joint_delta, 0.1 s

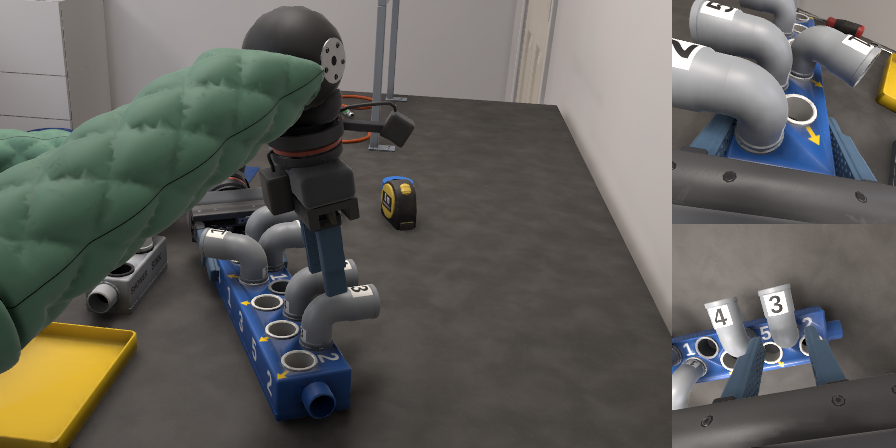R joints 98 83 -83 93 -95 96 -142, 696 -746 127, 15 -8 -98, -48 -88 0, 40. L joints 76 -20 -71 39 129 -67 104, 778 -543 33, -45 -82 -35, -88 48 0, 75. Torso joints 449. Camera 189 -1194 461, 70 60 -39, 66 -75 4

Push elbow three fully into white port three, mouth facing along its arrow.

R498500499500500497501500 L499500499498499500499490
